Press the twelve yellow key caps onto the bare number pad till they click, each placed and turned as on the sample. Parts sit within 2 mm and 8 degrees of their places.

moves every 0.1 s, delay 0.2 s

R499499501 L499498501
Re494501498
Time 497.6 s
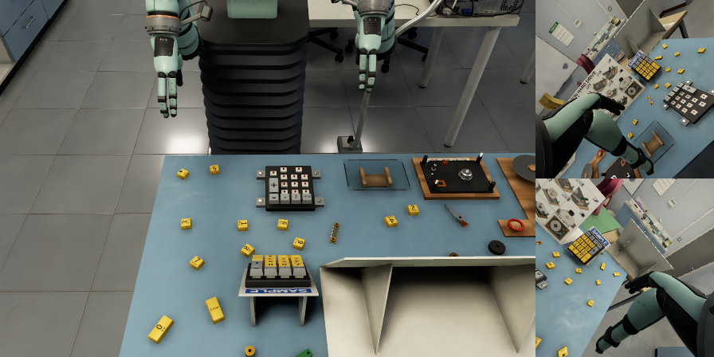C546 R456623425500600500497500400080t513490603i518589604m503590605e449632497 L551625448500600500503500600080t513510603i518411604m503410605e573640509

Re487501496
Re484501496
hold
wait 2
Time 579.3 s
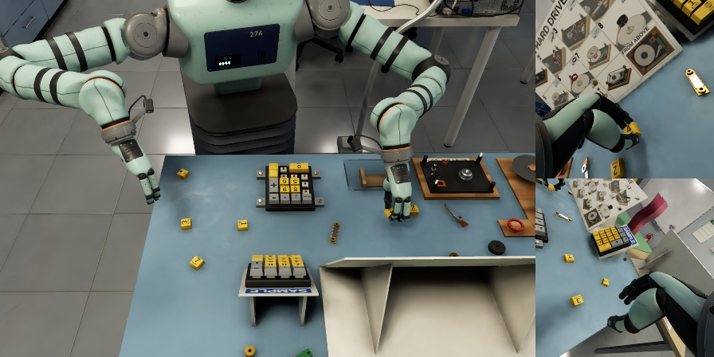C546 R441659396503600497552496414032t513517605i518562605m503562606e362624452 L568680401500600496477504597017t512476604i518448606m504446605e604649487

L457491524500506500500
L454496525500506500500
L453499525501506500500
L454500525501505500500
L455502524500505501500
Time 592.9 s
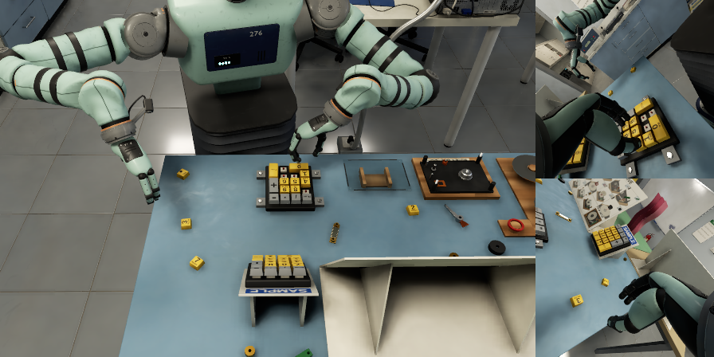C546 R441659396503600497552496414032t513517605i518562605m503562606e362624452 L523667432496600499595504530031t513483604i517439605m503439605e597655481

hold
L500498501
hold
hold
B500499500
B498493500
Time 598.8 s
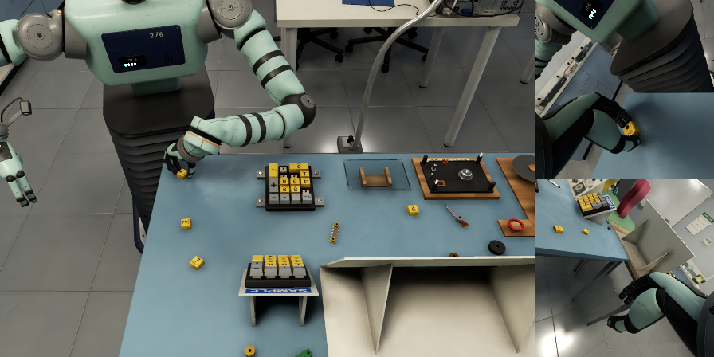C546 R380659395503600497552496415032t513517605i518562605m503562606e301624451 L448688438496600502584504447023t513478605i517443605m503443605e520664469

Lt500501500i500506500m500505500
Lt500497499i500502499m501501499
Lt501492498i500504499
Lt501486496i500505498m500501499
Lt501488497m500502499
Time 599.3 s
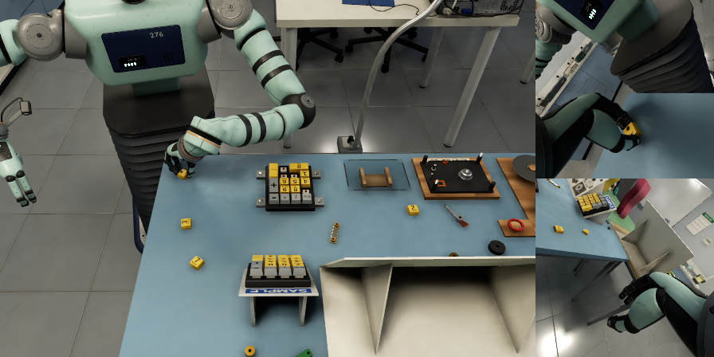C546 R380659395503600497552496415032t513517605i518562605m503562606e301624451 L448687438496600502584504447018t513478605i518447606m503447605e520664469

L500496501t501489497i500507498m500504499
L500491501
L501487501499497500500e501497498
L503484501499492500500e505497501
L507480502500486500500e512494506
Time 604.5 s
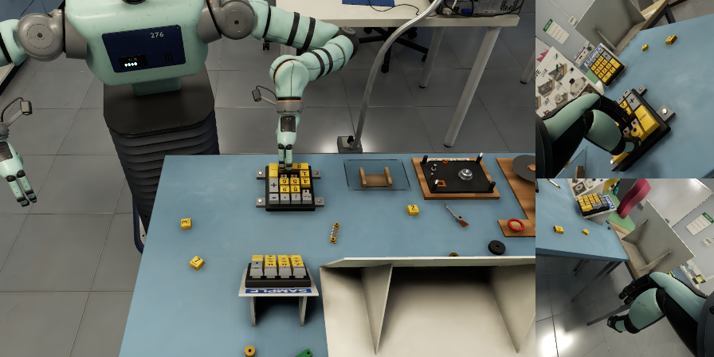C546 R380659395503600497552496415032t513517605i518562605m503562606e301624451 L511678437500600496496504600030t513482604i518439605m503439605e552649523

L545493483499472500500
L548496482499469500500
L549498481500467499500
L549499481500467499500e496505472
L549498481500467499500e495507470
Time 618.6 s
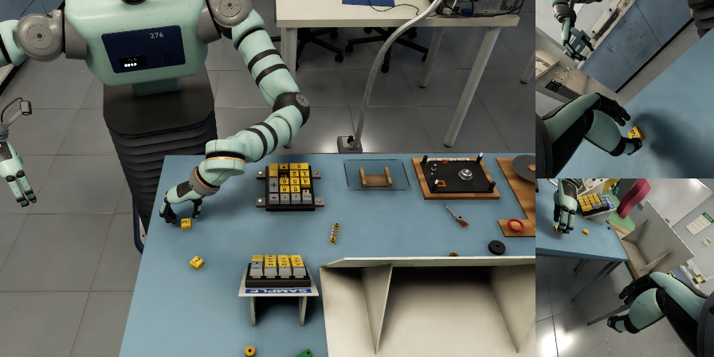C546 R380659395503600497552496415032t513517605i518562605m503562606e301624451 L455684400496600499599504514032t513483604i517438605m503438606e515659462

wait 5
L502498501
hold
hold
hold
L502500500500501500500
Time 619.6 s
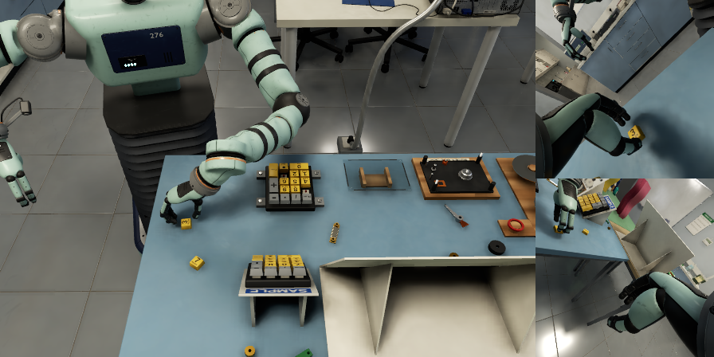C546 R380659395503600497552496415032t513517605i518562605m503562606e301624451 L455684400496600499599504514032t513483604i517438605m503438606e515659462

L502502499
L502505499500501500500
L501506500
L500505501
L501503502
hold
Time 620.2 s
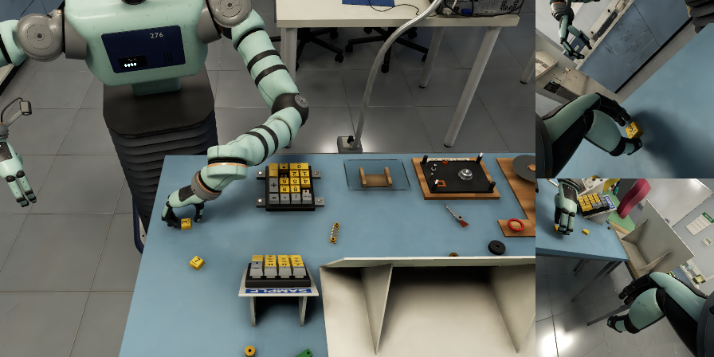C546 R380659395503600497552496415032t513517605i518562605m503562606e301624451 L455686399496600499599504513032t513483604i517438605m503438606e514659462

hold
hold
Lt500496500i500504500m500506499
hold
Lt500496500m500506499
Lt500496500i500504500m500505500
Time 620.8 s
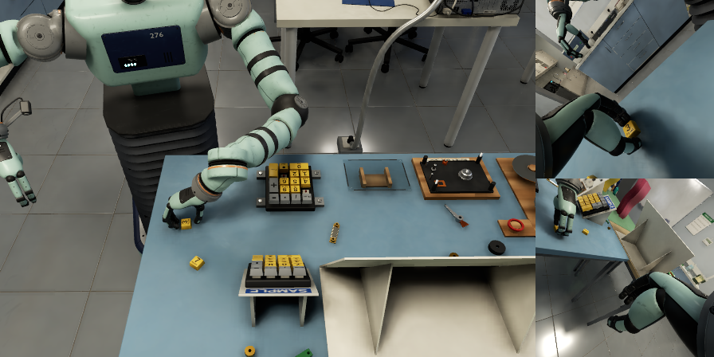C546 R380659395503600497552496415032t513517605i518562605m503562606e301624451 L455688399496600499599504513029t513482604i517440605m503441605e514660462

Lt500496500i500504500m500504500
Lm500504500
Lt500496500i500504500m500505500
Lt500501500i500502500m501500500
Lt500496499m500501499
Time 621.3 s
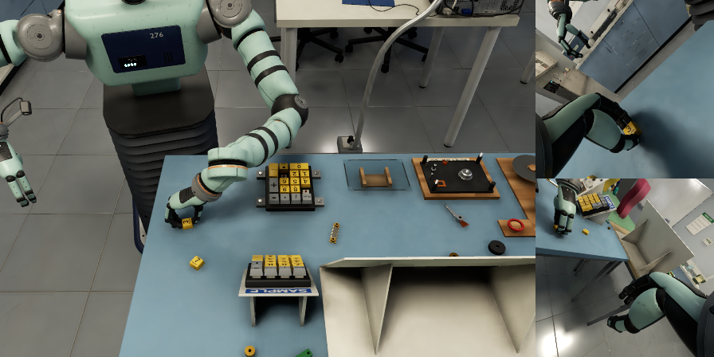C546 R380659395503600497552496415032t513517605i518562605m503562606e301624451 L455688399496600499599504513019t513477604i517445605m503447605e514660462

L500499501t500492498i500503499m500502499
Lt501488497i500505499m500503499
Li500505498
L501496501t501489497i500506498m501505498
L501491501
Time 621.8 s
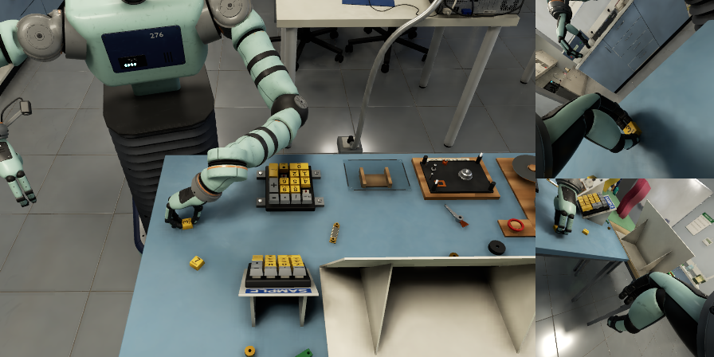C546 R380659395503600497552496415032t513517605i518562605m503562606e301624451 L455688399496600499599504513017t513476604i518446605m503447605e514660462

L502484502500497500500m500505498
L504477504500491500500
L512474509500485500500
L524474516500479500500
L534480522500474501500
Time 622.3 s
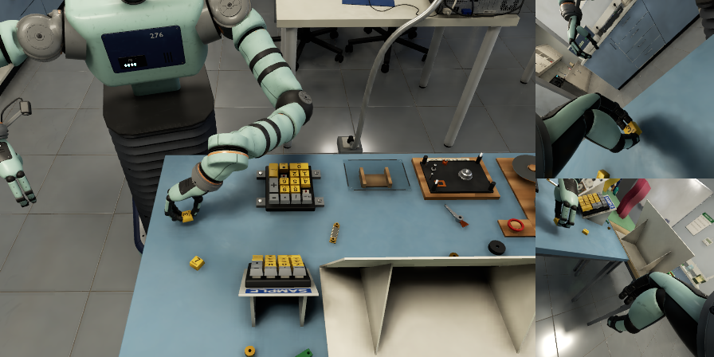C546 R380659395503600497552496415032t513517605i518562605m503562606e301624451 L457680400497600499597504522016t513476604i518446605m503447605e517657462

L540488526500470501500e537499539
L543494527500468500500e535499543
L543497528501467500500e533495545
L543499528501467500500
L543499527501468500500
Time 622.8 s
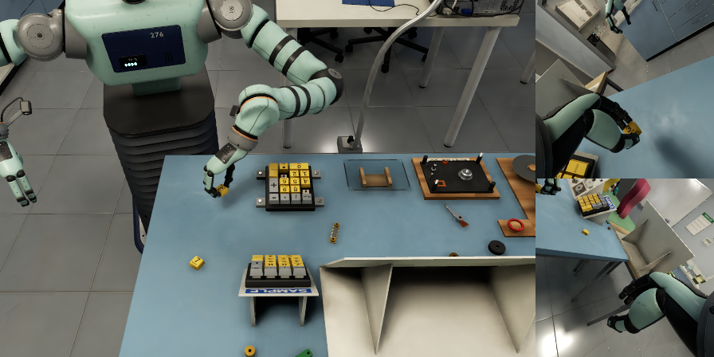C546 R380659395503600497552496415032t513517605i518562605m503562606e301624451 L477673412497600496571504570016t513476604i518446605m503447605e537654480

L543500527500469500500
L544502528500470500500e516484544
L540504525501474500500e512486540
L534508521501479499500e507489532
L524511515501486499500
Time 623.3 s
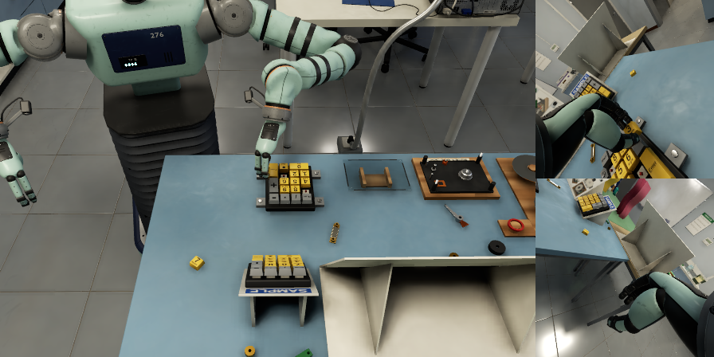C546 R380659395503600497552496415032t513517605i518562605m503562606e301624451 L501673427499600495519505598016t513476604i518446605m503447605e551647506

L513511509501492500500
L506508504500496500500
L502503501500498499500
hold
hold
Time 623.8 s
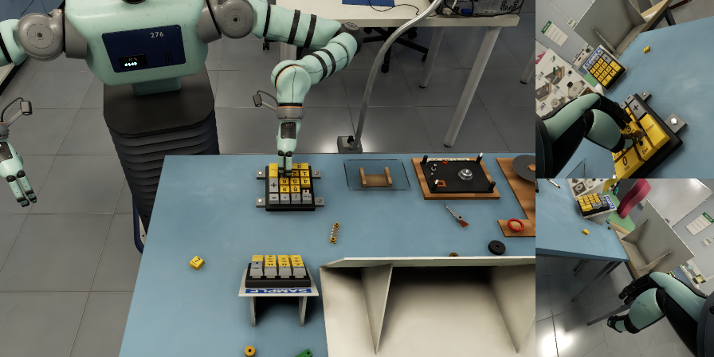C546 R380659395503600497552496415032t513517605i518562605m503562606e301624451 L510679432500600496500504600016t513476604i518446605m503447605e553644518

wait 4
L499499501
hold
hold
hold
L500499500500504500500
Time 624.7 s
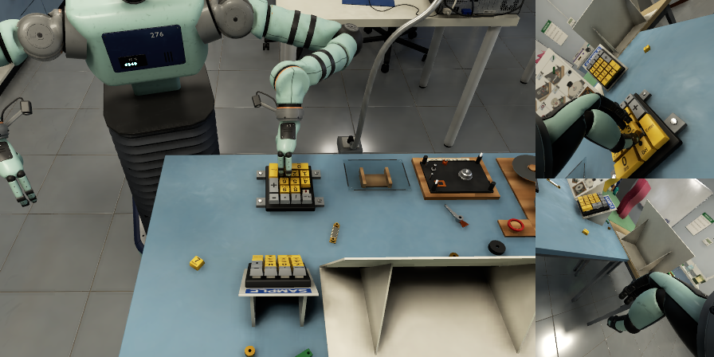C546 R380659395503600497552496415032t513517605i518562605m503562606e301624451 L510679432500600496500504600016t513476604i518446605m503447605e553644518

L499500500500507500500
L499502501
L500503501
hold
hold
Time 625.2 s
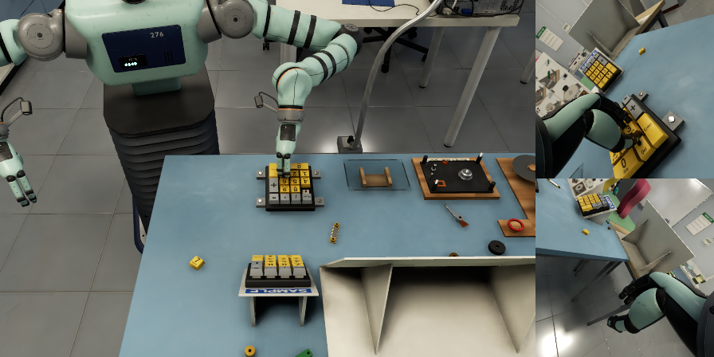C546 R380659395503600497552496415032t513517605i518562605m503562606e301624451 L510680432500600496506504600016t513476604i518446605m503447605e553645518

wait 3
Lt500495499i500503499m500503499
Lt499500500i500501500m500501500
Lt500501500i500499500m500499500
Lt500502500i500498500m500498500
Lt500502500i500498500m500497500
Lt500503500i500497500m500497500
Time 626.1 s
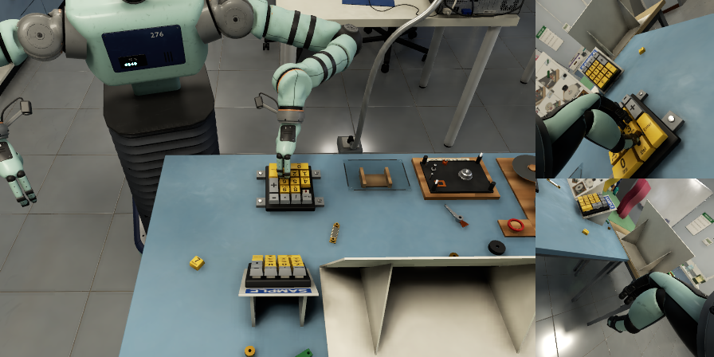C546 R380659395503600497552496415032t513517605i518562605m503562606e301624451 L510680432500600496506504600018t513477604i518445605m503447606e553645518

Lt500507500i500495500m500493500
L500499501t500508500
Lt500508500
Lt500506500
L500498500t499505500i500499500
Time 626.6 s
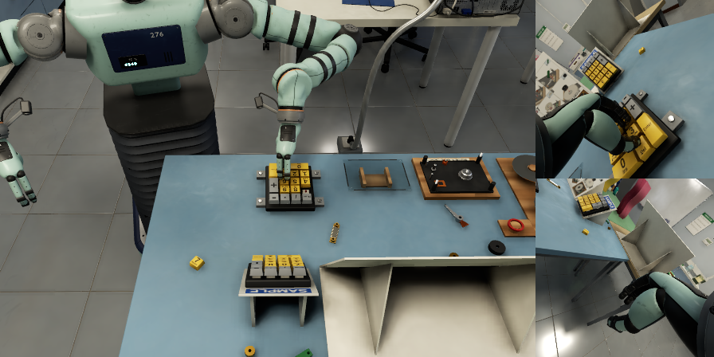C546 R380659395503600497552496415032t513517605i518562605m503562606e301624451 L510680432500600496506504600029t513481604i518440605m503440606e553645518

L500496497
L501494493498500500500t500499500
L502494488496500500500t500496500
L501495489495500500500
hold
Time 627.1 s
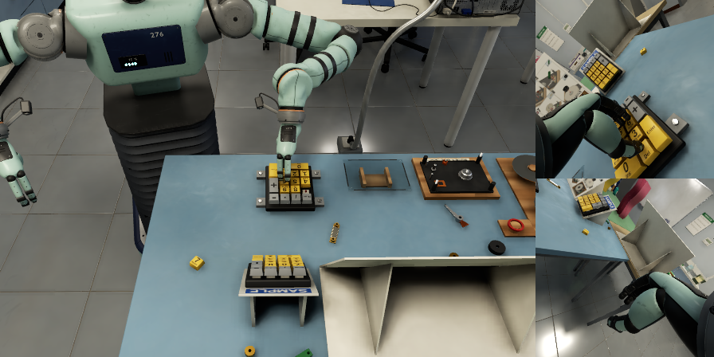C546 R380659395503600497552496415032t513517605i518562605m503562606e301624451 L510679430500600495506505600036t512487604i518438605m503438606e553645517

L500498500
hold
hold
hold
L500502501
L500504501
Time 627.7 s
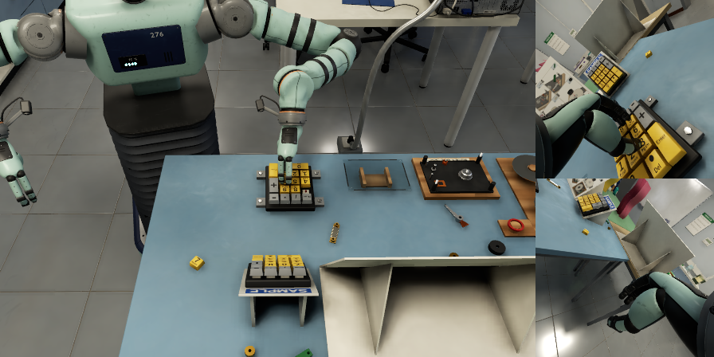C546 R380659395503600497552496415032t513517605i518562605m503562606e301624451 L511678426500600491506509599033t513484604i518438605m503438606e552647516

L500504501
L500503501
L500502501
L500502501t500500501
hold
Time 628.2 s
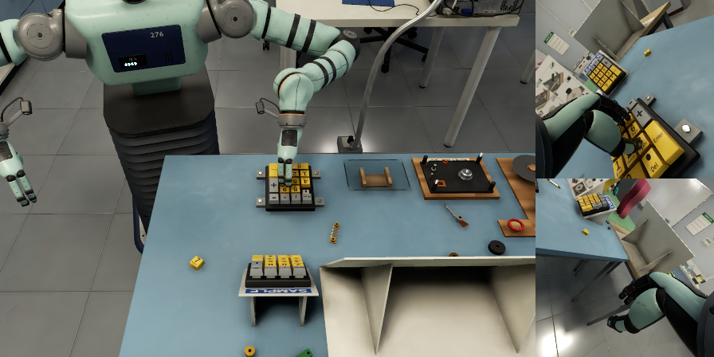C546 R380659395503600497552496415032t513517605i518562605m503562606e301624451 L511680426500600491506509599032t512483604i518438605m503438606e552648516

hold
L500496500t501500501
L499490499
L495485495500495500500
L489484489500490500500t500500499
L480487479500487500500
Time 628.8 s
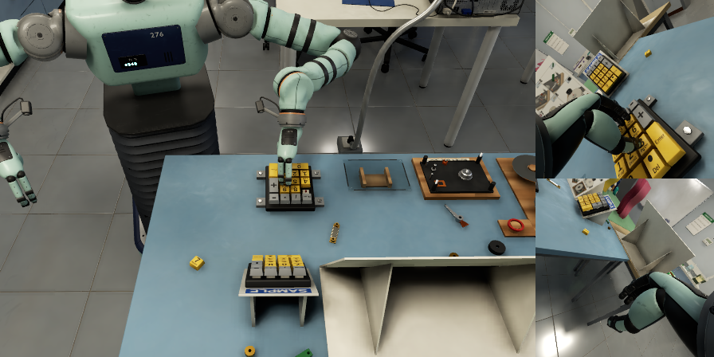C546 R380659395503600497552496415032t513517605i518562605m503562606e301624451 L511678426500600491506509599032t513483605i518438605m503438606e552647515

L474491472501485500500
L471494467501484500500
L469496465500483500500
L468497466500483500500
L468498466500484500500e461506449
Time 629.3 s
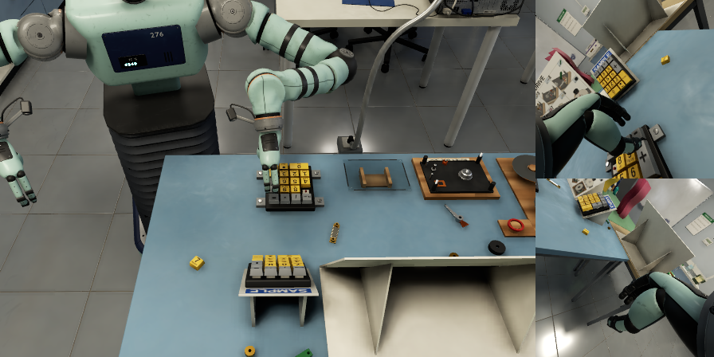C546 R380659395502600497552496415032t513517605i518562605m503562606e301624451 L499673413502600493480507598032t513483604i518438605m503438606e545650491

L469498466500484500500
L469499466500483501500
L469499465500483501500
L469500465499484500500
L470505467499484500500
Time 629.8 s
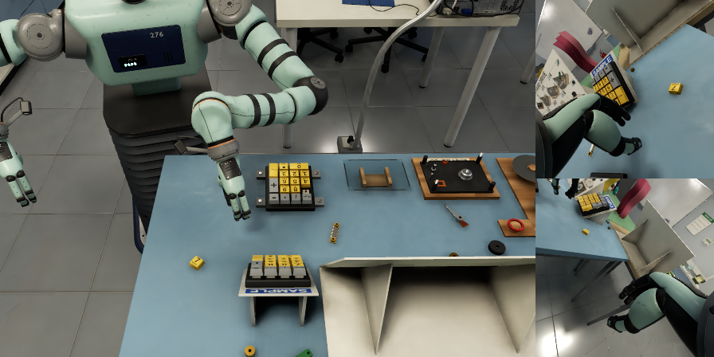C546 R380659395502600497552496415032t513517605i518562605m503562606e301624451 L481673394503600496450505586032t513483604i518438605m503438606e523650464

L472510469500484501500
L478517476500485501500
L486521484499487501500
L494519492499491501500
L499513499499495501500
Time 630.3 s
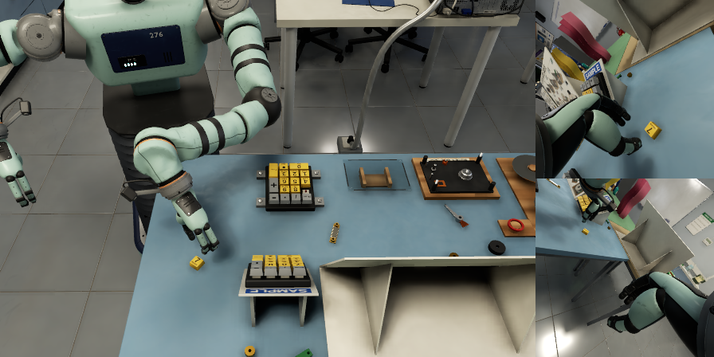C546 R380659395503600497552496415032t513517605i518562605m503562606e301624451 L465678376504600498426504567032t513483604i518438605m503438606e495646449

L501507502
hold
hold
hold
hold
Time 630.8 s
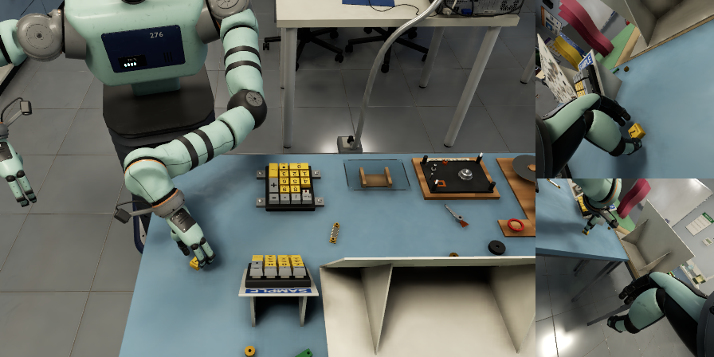C546 R380659395503600497552496415032t513517605i518562605m503562606e301624451 L463684373504600498420504560032t513483604i518438605m503438606e489647448

hold
hold
L501498502
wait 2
L503500501500498500500
L504502501500497500500
L502504501
L501506502
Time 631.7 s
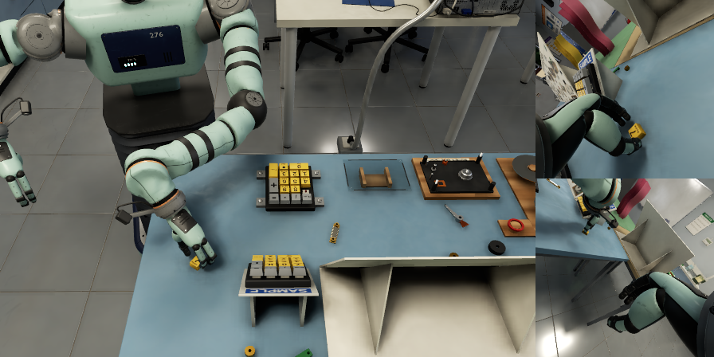C546 R380659395503600497552496415032t513517605i518562605m503562606e301624451 L464685373504600498419504559032t513483604i518438605m503438606e489648448

L501504502
L501502502
hold
hold
L500498501
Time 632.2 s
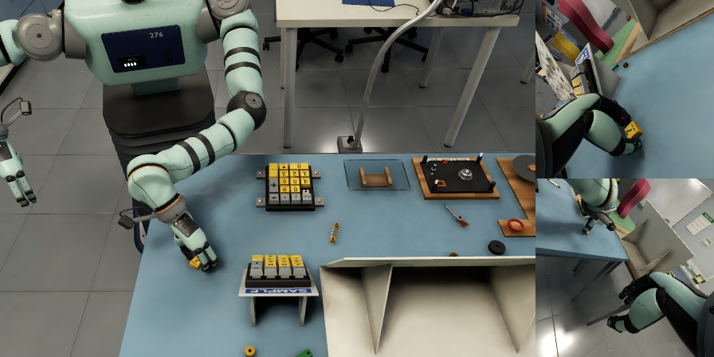C546 R380659395503600497552496415032t513517605i518562605m503562606e301624451 L464688373504600498419504558032t513483604i518438605m503438606e489649448

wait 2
Lt500498500i500502500m500503499
Lt500496500i500504500m500506499
Li500504500m500505500
Lt500496500i500504500m500504500
Lt500497500i500504500m500504500
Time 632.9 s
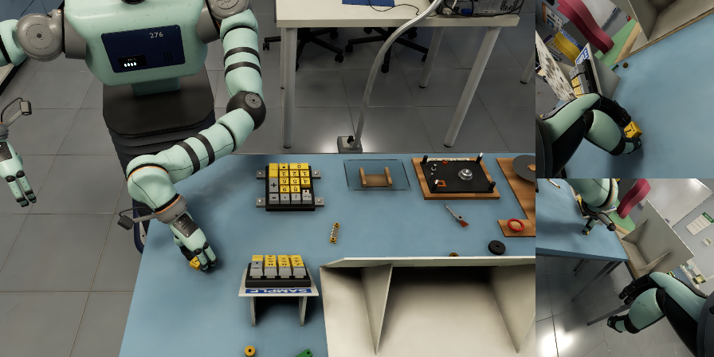C546 R380659395503600497552496415032t513517605i518562605m503562606e301624451 L464688373504600498419504558027t513481604i518441605m503442605e489649448

Lt500497500i500504500m500505500
Lt500497500i500504500
Lt500499500i500505500m500505500
Lt499500500i500501500m500501500
Lt500495499i500502499
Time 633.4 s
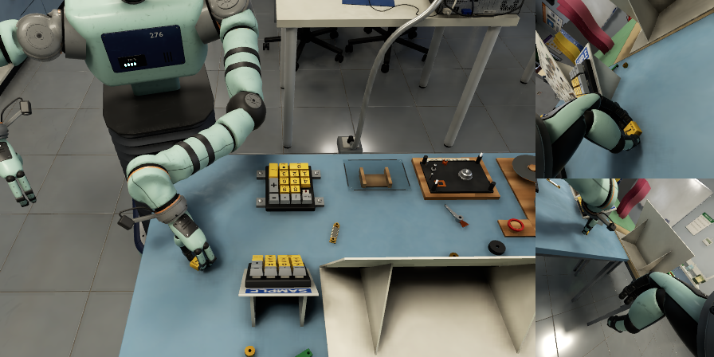C546 R380659395503600497552496415032t513517605i518562605m503562606e301624451 L464688373504600498419504558018t513478604i518446605m503447605e489649448

Lt501490498i500503499m501501499
Lt501488497i500505498m501503498
L501498502
L501494502i499507498m500505498
L501488502
L501484503500505500500
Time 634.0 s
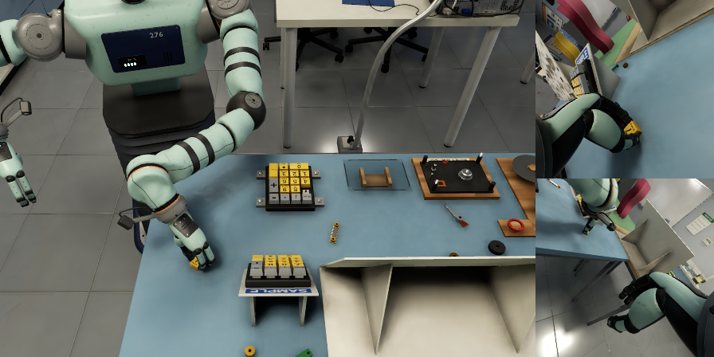C546 R380659395503600497552496415032t513517605i518562605m503562606e301624451 L464688373504600498419504558017t513476604i518447605m504447605e489649448

L503482504500511500500
L509479508500517501500
L514477513500522501500e539496509
L519481517500527500500
L524487520500530500500
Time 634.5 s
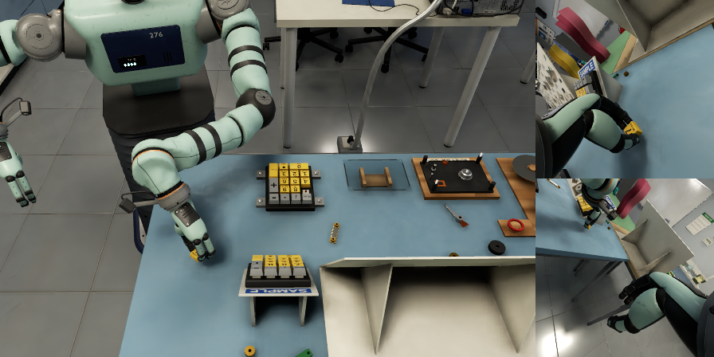C546 R380659395503600497552496415032t513517605i518562605m503562606e301624451 L466679374503600497429504570016t513476604i517447605m503447605e496647450

L526491521500530500500
L526494522501530500500
L526496522501531500500
L526498522501531501500
L527499522501531501500
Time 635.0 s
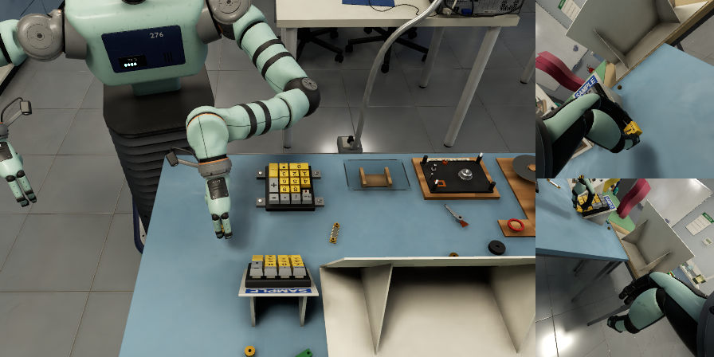C546 R380659395503600497552496415032t513517605i518562605m503562606e301624451 L478673384501600496476505597016t513476604i517447605m503447605e523648462

L527499522500531500500
L527499522500530500500
L527499522501530501500
L526498522501531501500
L526498522500531501500
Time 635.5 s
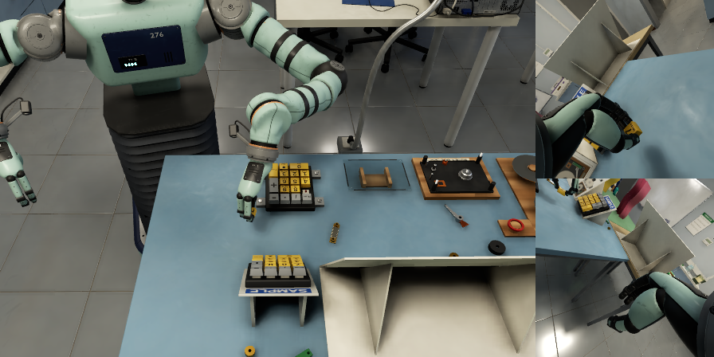C546 R380659395503600497552496415032t513517605i518562605m503562606e301624451 L493673396499600496535504594016t513476604i517447605m503447605e540648480

L526499521500531500500
L526500521501531500500
L526500522501530500500
L526500522501530500500
L526502522501529500500
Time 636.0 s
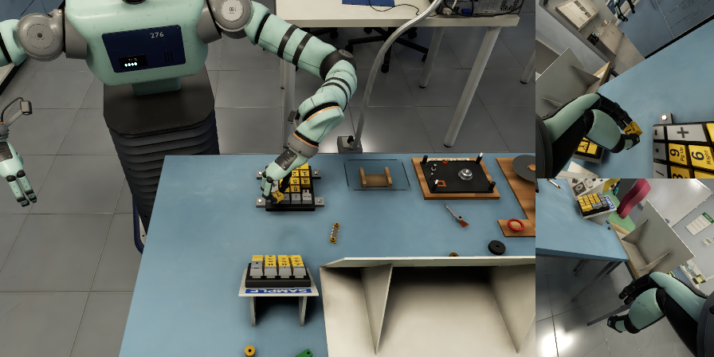C546 R380659395503600497552496415032t513517605i518562605m503562606e301624451 L507673407497600497581504558016t513476604i517447605m503447605e545647489

L525504520501526500500
L521507517501522500500
L516510514501517500500
L509509509501511500500
L504507504500506499500
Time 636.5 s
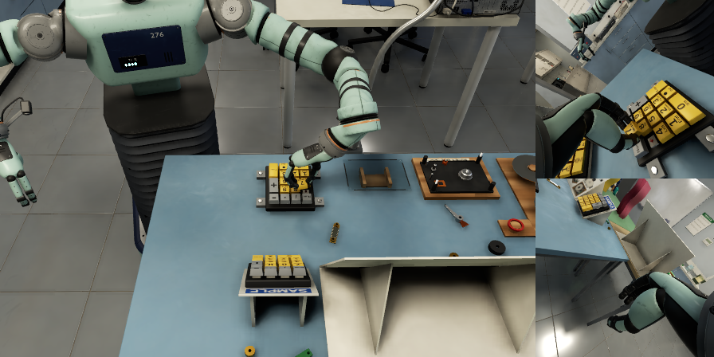C546 R380659395503600497552496415032t513517605i518562605m503562606e301624451 L521675418496600499599504511016t513476604i517447605m503447605e546645490

L501503502
hold
hold
hold
hold
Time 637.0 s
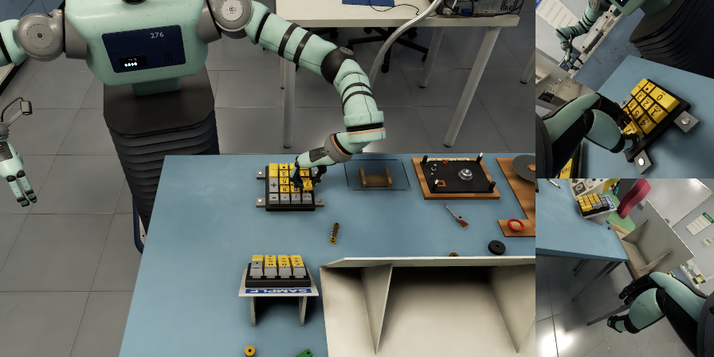C546 R380659395503600497552496415032t513517605i518562605m503562606e301624451 L523679420496600500600504500016t513476604i517447605m503447605e546645489

hold
hold
L499499501
L498499500
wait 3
L499499500500502500500
L498500500500504500500
L498501500500503500500
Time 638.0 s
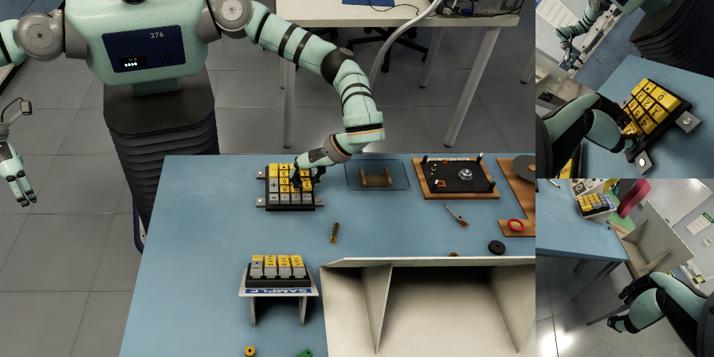C546 R380659395503600497552496415032t513517605i518562605m503562606e301624451 L523679420496600500600504500016t513476604i517447605m503447605e545645489

L499502500
L500501501
hold
hold
hold
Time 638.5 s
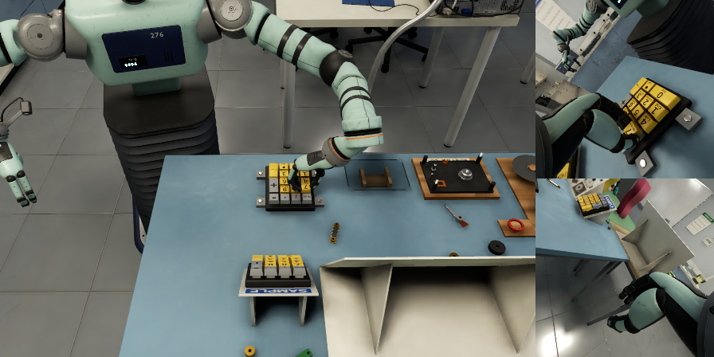C546 R380659395503600497552496415032t513517605i518562605m503562606e301624451 L522680419496600500600504496016t513476604i517447605m503447605e545646487

hold
L501499502
L501499502500501500500
hold
L500498501
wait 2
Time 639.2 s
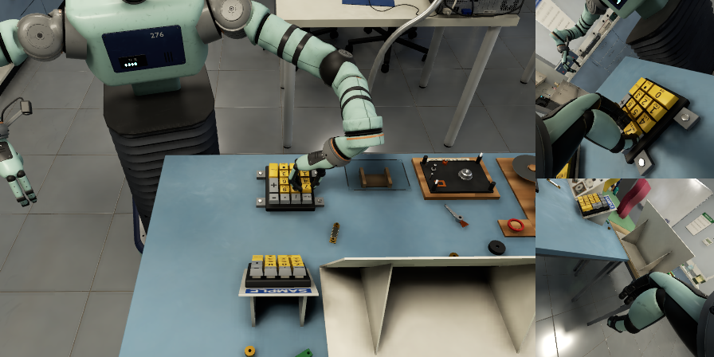C546 R380659395503600497552496415032t513517605i518562605m503562606e301624451 L523680420496600500600504496016t513476604i517447605m503447605e545646487

hold
Lt500495499i500503499m500502500
Lt499500500i500501500m500501500
Lt500501500i500499500m500499500
Lt500501500i500498500m500498500
Lt500502500i500497500m500497500
Lt500503500i500497500m500497500
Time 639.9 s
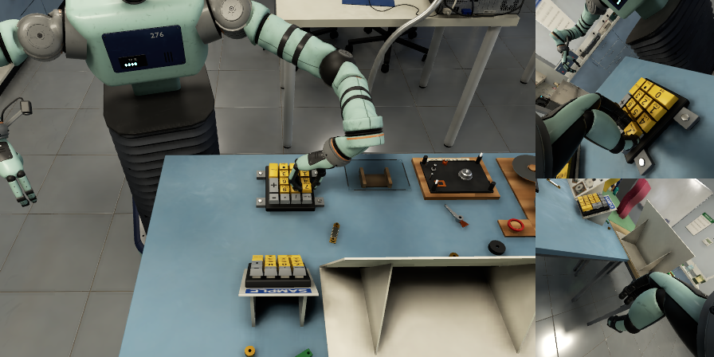C546 R380659395503600497552496415032t513517605i518562605m503562606e301624451 L523680420496600500600504496019t513478604i517446605m503447605e545646487

Lt500505500i500494500m500493500
Lt500503500
Lt500502500i500496500
hold
hold
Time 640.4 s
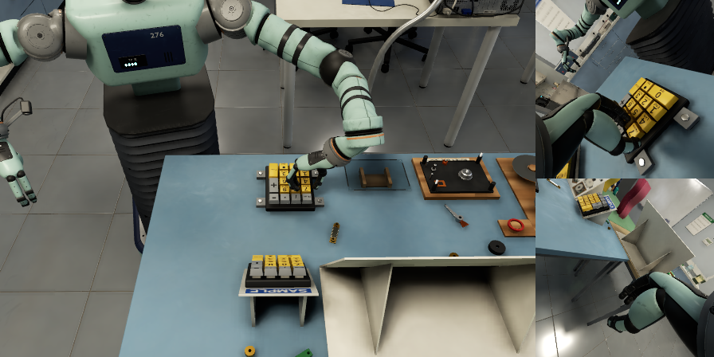C546 R380659395503600497552496415032t513517605i518562605m503562606e301624451 L523680420496600500600504496030t513482604i517440605m503439605e545646487

hold
L498497501
L496496501
L492495501500500502500
L487494500500500504500
L488494500500500504500
L494496501500500503500
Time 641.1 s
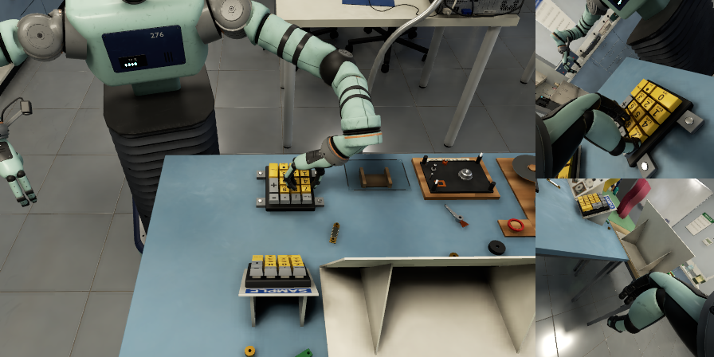C546 R380659395503600497552496415032t513517605i518562605m503562606e301624451 L521679420495600500600505496031t513482604i517439605m503438605e545646487

L498498501
hold
hold
hold
L500502501
L500504501
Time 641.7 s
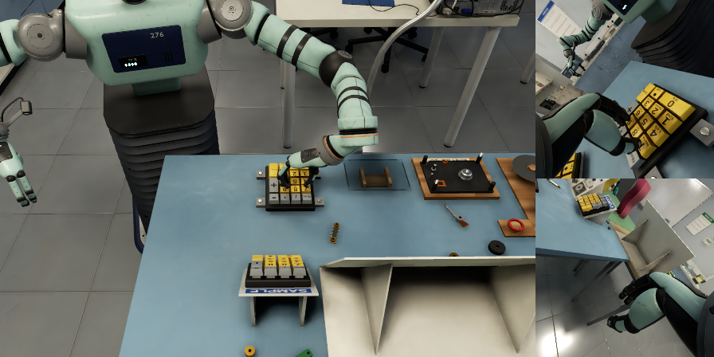C546 R380659395503600497552496415032t513517605i518562605m503562606e301624451 L518678419491600500599509496031t513482604i517439605m503438605e544646487

L499504501
L499503501
hold
L500502501
hold
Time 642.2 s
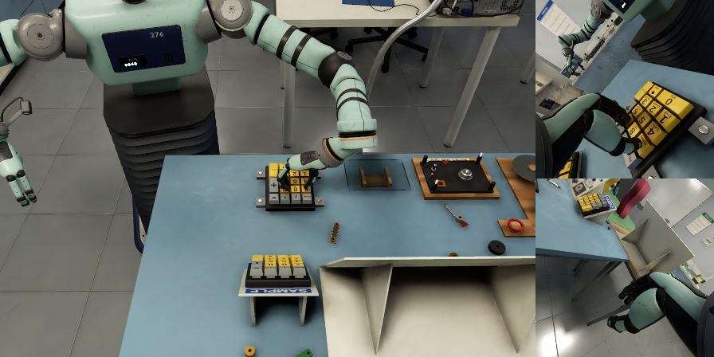C546 R380659395503600497552496415032t513517605i518562605m503562606e301624451 L518680419491600500600509496032t512483604i517439605m503438605e544647487

hold
L500496501t500503500i500497500m500498500
L500490501500499500500t500510500i500492500m500492500
L501486502500494500500t500515500i500487500m500487500
L502484505500489500500t500512500i500488500m500488500e505498510
L506482508500486499500
L509480509500483499500
